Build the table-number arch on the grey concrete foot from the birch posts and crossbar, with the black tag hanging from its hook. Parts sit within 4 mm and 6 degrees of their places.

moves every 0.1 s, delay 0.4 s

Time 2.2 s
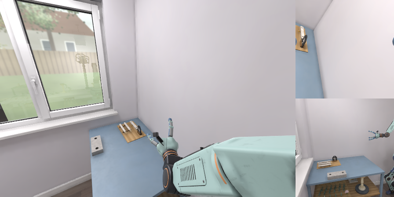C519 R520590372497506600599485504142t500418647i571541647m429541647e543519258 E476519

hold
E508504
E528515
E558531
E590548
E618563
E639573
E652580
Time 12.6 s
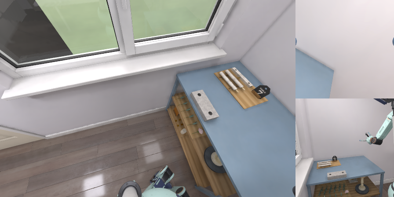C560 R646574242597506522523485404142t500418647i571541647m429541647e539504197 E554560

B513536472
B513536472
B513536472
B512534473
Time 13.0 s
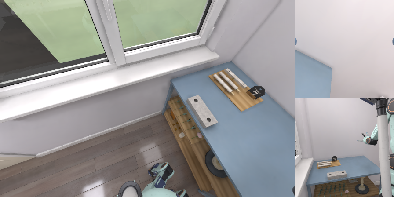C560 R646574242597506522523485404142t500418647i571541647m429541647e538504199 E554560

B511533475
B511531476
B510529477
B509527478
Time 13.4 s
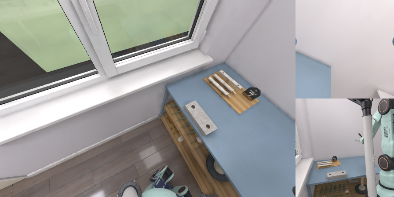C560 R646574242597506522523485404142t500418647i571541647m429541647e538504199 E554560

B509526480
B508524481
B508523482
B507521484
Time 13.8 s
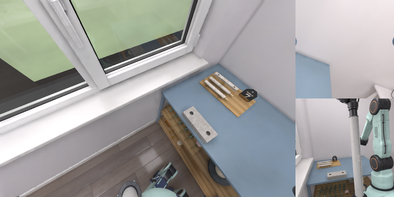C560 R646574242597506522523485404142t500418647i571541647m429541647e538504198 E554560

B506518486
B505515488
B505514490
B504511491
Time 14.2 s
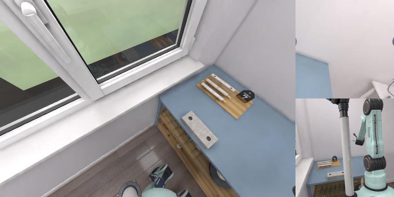C560 R646574242597506522523485404142t500418647i571541647m429541647e538504198 E554560

B503509493
B502506495
B501504497
hold
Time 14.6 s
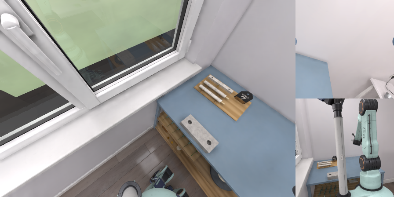C560 R646574242597506522523485404142t500418647i571541647m429541647e539504197 E554560

hold
hold
hold
hold
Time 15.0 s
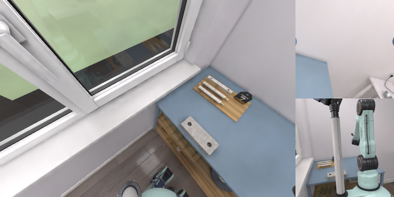C560 R646574242597506522523485404142t500418647i571541647m429541647e539504197 E554560

hold
R500503500
R500510500e500509500
R500518500e499518499
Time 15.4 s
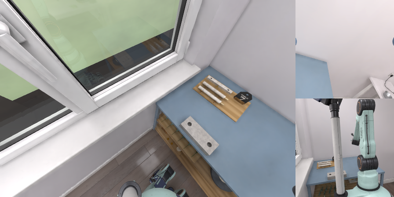C560 R646574242597506522523485404142t500418647i571541647m429541647e539504197 E554560

R499522499e500522500
R499523499e502521502
R501522501e502520501
R501517501e497519498
Re496512497
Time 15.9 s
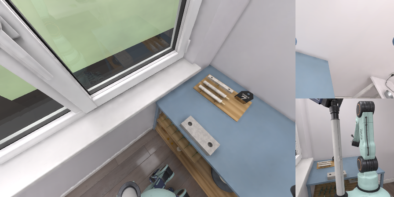C560 R646575242597506522523485404142t500418647i571541647m429541647e539505197 E554560

hold
hold
hold
hold
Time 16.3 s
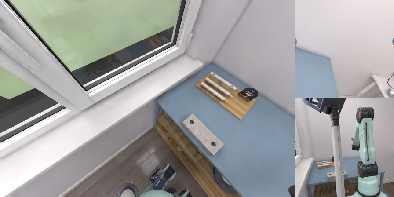C560 R646575241597506522523485404142t500418647i571541647m429541647e538504197 E554560

R496505509502502503500t500503500i497498500m503498500
R493511520504503507500t500512500i490494500m510494500
R490516531506505510500i490494500m510494500
R487520537508507512500t500510499i491495499m509495499
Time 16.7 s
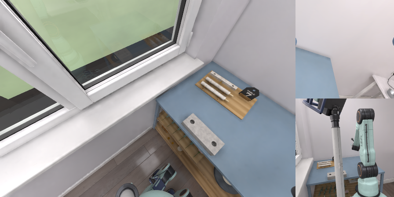C560 R646575241597506522523485404142t500418647i571541647m429541647e538504197 E554560

R486523541509507514500t500506500i491495500m509495500
R486522541509507514500t500505500i490495500m510495500
R485522542510507514500t500505500i490494500m510494500
R485522542510507514500t500507500i490494500m510494500
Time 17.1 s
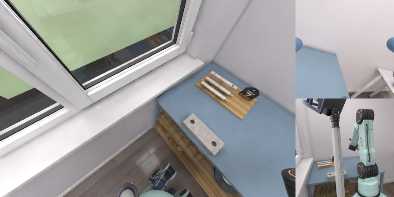C560 R642580251597516517518495402124t500429647i561535647m439535647e543505201 E554560

R485523542509507515500t500508500i490494500m510494500
R486523541509507515500t500508500i490494500m510494500
R486522541509507514500t500508500i490494500m510494500
R486523542510507514500t500508500i490494500m510494500
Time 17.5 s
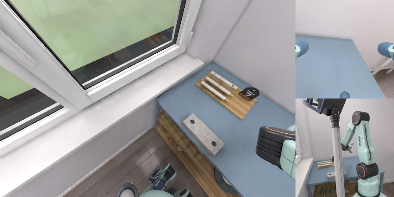C560 R636591269594534510506512401102t500437647i549529647m451529647e548508211 E554560

R486522541510507514500t500509500i490495500m510495500
R486522541510507514500t500511500i495497500m505497500
R486523542510507515500t500512500i496498500m504498500
R486523542509507515500t500512500
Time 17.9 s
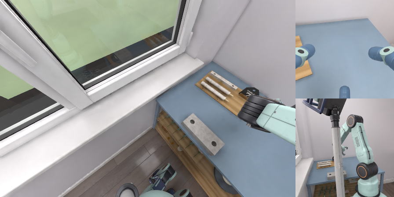C560 R629601288585553505490526404077t500447647i538522647m462522647e552514224 E554560

R487522541509506514500t500506499i490494497m510494497
R486523541510506514500t500504500i499500500m501500500
R486523541510507514500
R487522540510507514500m496502501
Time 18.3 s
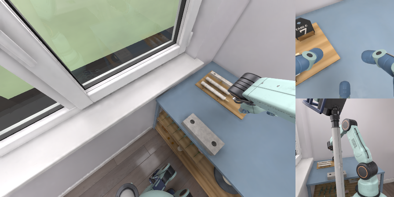C560 R622612306572569505473535411057t500460647i530518647m470518647e555521236 E554560

R487523540510507514500i502501500
R487523540510507514500
R488524540510507514500
R489526538510507514500
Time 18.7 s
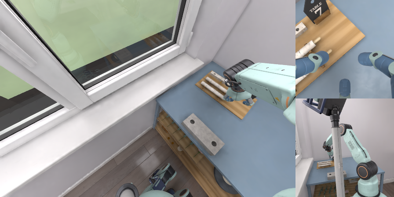C560 R616622324557582509455540420050t500466647i528517647m472517647e557531248 E554560

R494529532509506512500
R501530523507504509500
R504526514505503507500
R505520507503502504500
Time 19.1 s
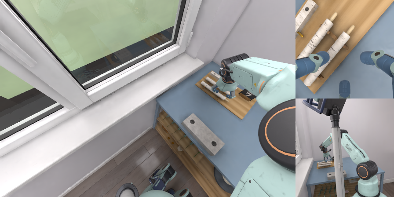C560 R609635345537591517436538433051t500466647i529517646m471517647e560543258 E554560

R504512503502501502500
R502506501
hold
hold
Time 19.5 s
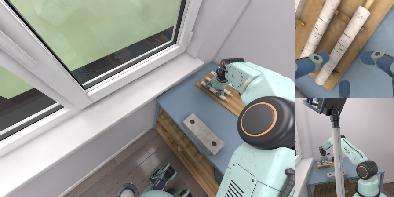C560 R609645352528593522429536439051t500466647i529517646m471517647e564554263 E554560

hold
R503506502
R506512504500499500500
R507514505
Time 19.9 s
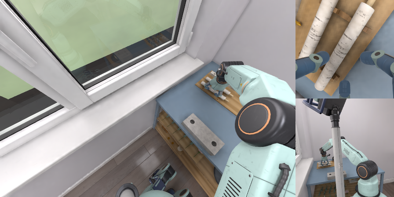C560 R609647353527593523428536440051t500466647i529517646m471517647e564555264 E554560

R505514504
R504513503
R503512502
R502507502
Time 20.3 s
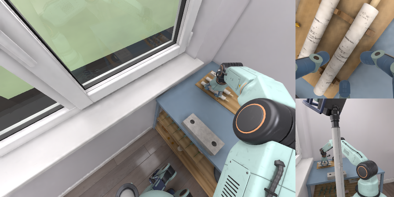C560 R612652354527593523429536439051t500466647i529517646m471517647e565559265 E554560

hold
hold
Rt500506500i495497500m505497500
Rt500512500i490494500m510494500
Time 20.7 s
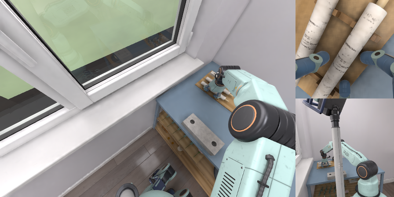C560 R613656355527593523429536439051t500466647i529517646m471517647e566563267 E554560

Rt500513500i490494500m510494500
Rt500511500i490494500m510494500
Rt500502499i499499499m502499499
Rt500505496i497497497m504497497
R500499500m503496497
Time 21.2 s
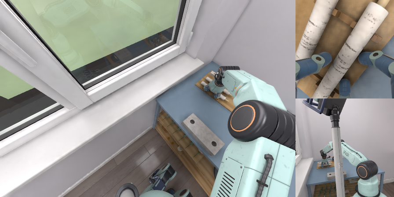C560 R613656355527593523429536439034t500475647i522513647m478513647e566563267 E554560

R500494500t500510497i495495498m505495498
R500488500i496495499
R500485500t500509498m503494498
R500485500i495495498m505495497
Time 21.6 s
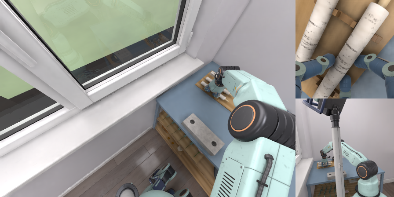C560 R613656355527593523429536439029t500476647i519512645m482512646e566563267 E554560

R500491500
R500497500
hold
hold
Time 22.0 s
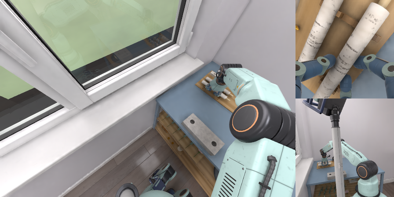C560 R613651355527593523429536439028t500477647i518512646m483512646e566560266 E554560

R497490498499499498500
R494481494498498496500
R488482487496497492500
R484487482493495487500
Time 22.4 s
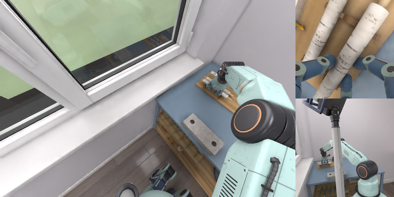C560 R613650355527593523429536439026t500477647i516512645m484512645e566560265 E554560

R481488480492494485500
R480489479492494485500
R479489478491494485500
R479490478491494485500
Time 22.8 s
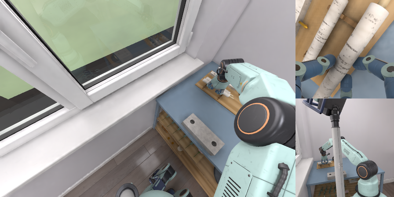C560 R608643350538591519437540434026t500477647i516512645m484512645e561550263 E554560

R480490478492494485500
R480490478492494485500
R480489478491493484500
R480490478491493484500
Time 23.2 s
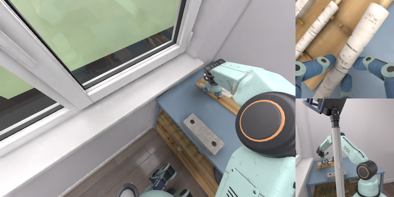C560 R601638342554583514451544424026t500477647i516512645m484512645e552541259 E554560

R480490479492494485500
R481490479492495485500
R481490478491494485500
R481491478492494485500
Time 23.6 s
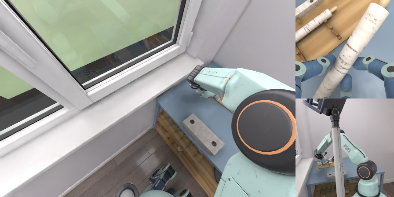C560 R593633332571570511470543415026t500477647i516512645m484512645e545535257 E554560

R481490478492494485500
R481490479492495485500
R481491478491494484500
R481491478491494484500
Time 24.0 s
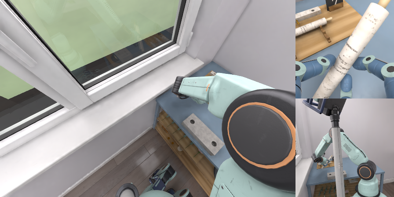C560 R585628322584554511488538408026t500477647i516512645m484512645e539532255 E554560

R481490478492494485500
R481490478492494485500
R482491477492495485500
R482492478492495485500
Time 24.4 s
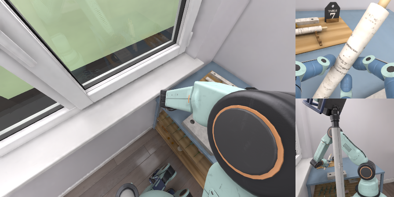C560 R575623311594532515507525403026t500477647i516512645m484512645e532532256 E554560

R485500483493495486500
R489509487494495488500
R495515493496497491500
R498516497497499494500
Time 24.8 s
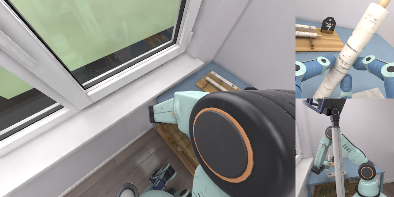C560 R568619303597515520518513403026t500477647i516512645m484512645e526532257 E554560

R499512499498499497500
R500506499
hold
hold
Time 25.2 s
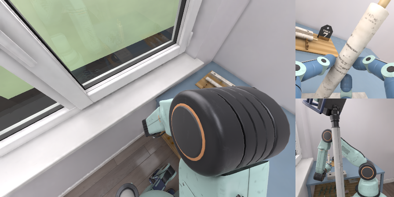C560 R564623298597501526526501403026t500477647i516512645m484512645e522541263 E554560

hold
R501507501
R502513501
R502513500
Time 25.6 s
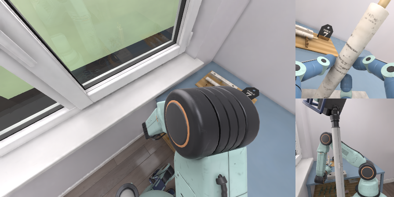C560 R564625298596500526526500404026t500477647i516512645m484512645e522542264 E554560

R501511500
R500512500
R500514500
R500515500
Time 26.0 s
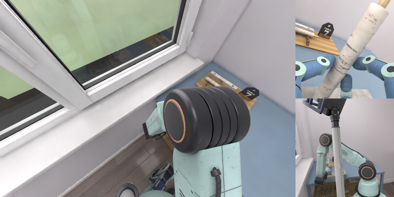C560 R564629298596500526526500404026t500477647i516512645m484512645e522546267 E554560

R500513500
R500508500
R500503500
hold
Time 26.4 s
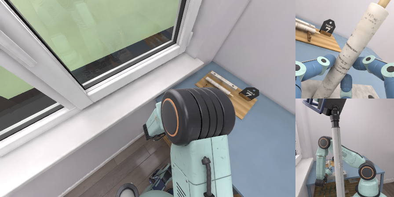C560 R564635298596500526526500404026t500477647i516512645m484512645e521551270 E554560

hold
Rt500504498i498498499m501498499
Rt500501500i499500500m499500500
Rt500498500i502501500m498501500
Rt500496500i504502500m496502500
Rt500490499i511505500m489505501
Rt500489499i513505501m486505501
Rt500493499i510503501m490503501
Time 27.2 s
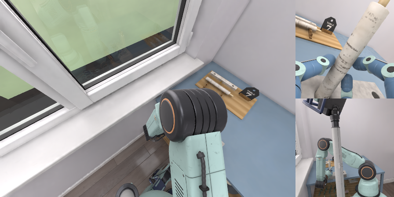C560 R564637298596500526526500404027t500475648i516513646m485513645e521553271 E554560

Rt500498500m494501501
hold
Ri501500500
R494498498t500503499i497498499m502498499
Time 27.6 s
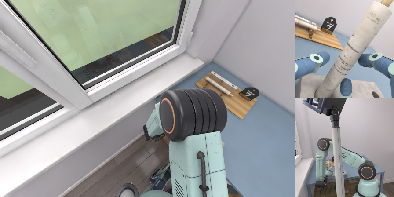C560 R564637298596500526526500404051t500464647i528517646m472517646e521553271 E554560

R484496496t500501500i500499500m500499500
R476494494500501503500
R473494494500501509500
R478496495499501514500
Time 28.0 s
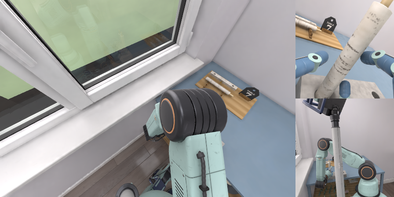C560 R562637298596500526526500404051t500466646i528517646m471517646e520553271 E554560

R487499499499502517500i501501500
R493500504499502519500
R494500507498501519500
R493498513498501519500
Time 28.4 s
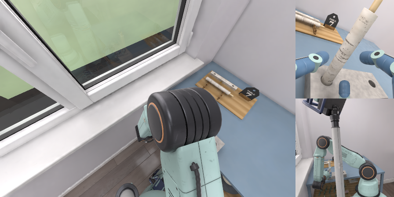C560 R553635296596512526526502403052t500466647i529516646m470517646e513545265 E554560

R493496521498502518500
R496492530497503518500
R502487537497503518500
R509484539498504518500
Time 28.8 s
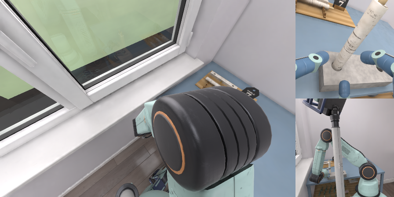C560 R550636299589538523522507403052t500466647i530517646m470517646e518533257 E554560

R516485533500505518500
R521485526502505518500
R523486517504505517500
R523487513506505516500
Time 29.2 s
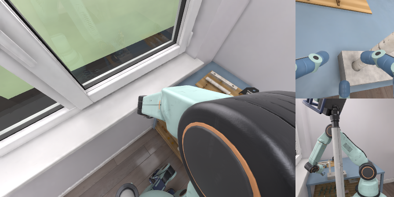C560 R550631313577562516515508401052t500466647i530517646m470516646e525527251 E554560

R523490512508506515500
R522493512509507515500
R522495513509508515500
R523499515509508513500
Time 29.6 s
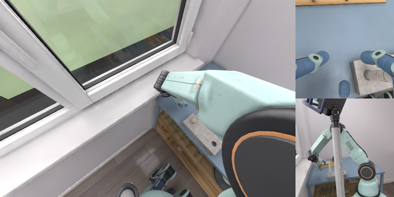C560 R559626322560579515504515401052t500466647i530517646m470516646e535523246 E554560

R523504519509509513500
R522508522508510513500
R523513525508511512500
R523517527507511512500
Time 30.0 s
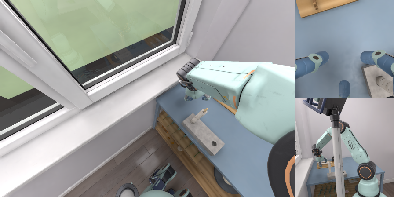C560 R569624328544588520488528405052t500466647i530517646m470516646e542522243 E554560

R524521529507511512500
R521520525507510510500
R515516518505507507500
R509510510503504504500
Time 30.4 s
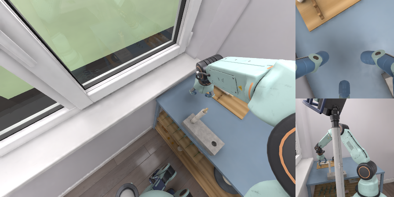C560 R578629339530592524467534412052t500466647i530517646m470516646e549529249 E554560

R504505504
hold
hold
hold
